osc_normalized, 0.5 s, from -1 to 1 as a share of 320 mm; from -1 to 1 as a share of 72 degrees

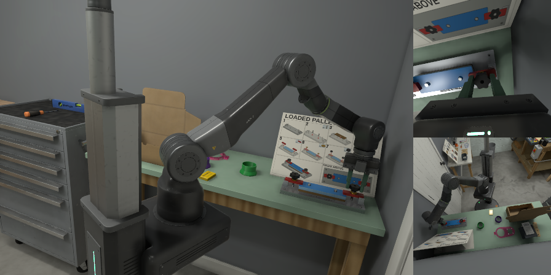R 639 -318 933, 0 0 -100, 29 -96 0, 36. Base. Camera -424 -579 1382, 68 67 -30, 72 -69 7

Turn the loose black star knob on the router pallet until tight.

[0.000, -0.002, 0.001, 0.000, 0.001, -0.015, 0.15, 0.000, 0.000, 0.000]
